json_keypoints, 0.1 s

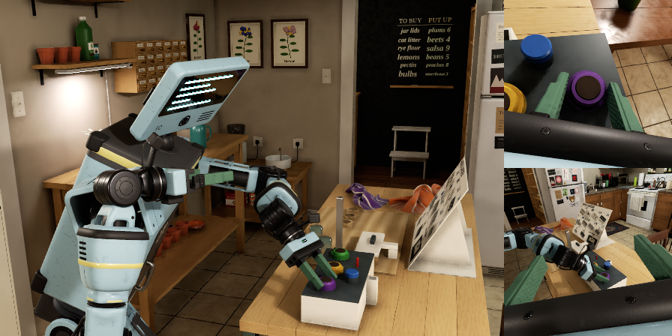R 294 -316 416, 72 69 -7, 69 -71 15, 110. L 545 -143 99, 60 -46 -65, -61 -80 0, 48. Base. Camera 475 -1387 703, -8 97 -24, 100 8 -2
{"right": {"points": [207.5, -398.7, 424.0, 248.7, -269.8, 406.2, 338.8, -361.6, 425.8]}, "left": {"points": [472.3, -87.9, 176.9, 523.9, -170.1, 98.5, 565.2, -115.8, 98.5]}, "base": [0.0, 0.0, 0.000]}

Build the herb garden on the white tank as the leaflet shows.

{"right": {"points": [207.7, -398.7, 423.7, 249.0, -269.8, 405.9, 339.0, -361.5, 425.5]}, "left": {"points": [472.0, -87.8, 175.4, 525.2, -167.7, 96.9, 563.0, -118.0, 96.9]}, "base": [0.0, 0.1, 0.000]}
